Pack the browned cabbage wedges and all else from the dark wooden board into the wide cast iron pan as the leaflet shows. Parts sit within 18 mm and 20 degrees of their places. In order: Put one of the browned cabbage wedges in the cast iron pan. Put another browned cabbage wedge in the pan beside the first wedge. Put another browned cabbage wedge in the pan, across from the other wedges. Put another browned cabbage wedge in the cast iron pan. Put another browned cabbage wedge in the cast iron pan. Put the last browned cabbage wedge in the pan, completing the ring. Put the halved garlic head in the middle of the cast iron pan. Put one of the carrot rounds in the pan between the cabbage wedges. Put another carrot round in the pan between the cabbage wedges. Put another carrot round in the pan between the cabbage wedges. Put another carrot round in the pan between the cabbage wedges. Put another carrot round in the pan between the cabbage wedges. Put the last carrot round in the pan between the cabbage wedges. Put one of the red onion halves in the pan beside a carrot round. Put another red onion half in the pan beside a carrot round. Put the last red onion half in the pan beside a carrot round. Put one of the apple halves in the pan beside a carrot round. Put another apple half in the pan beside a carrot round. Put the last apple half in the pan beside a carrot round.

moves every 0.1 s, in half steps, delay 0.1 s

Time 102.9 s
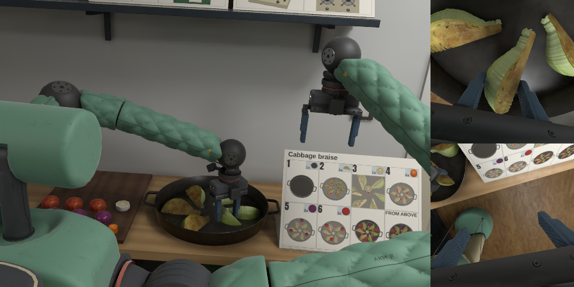C521 R578588481500600500600500491110e622589378 L521672514500600500589500546052e399580509

L497546499
L497528497
L497510497
hold
L497500499
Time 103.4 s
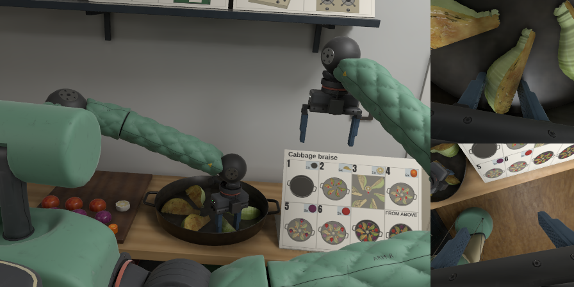C521 R578588481500600500600500491110e623590378 L521679514500600500589500545052e400583510

hold
L499500498500500500510
hold
hold
L497500499
L497496499
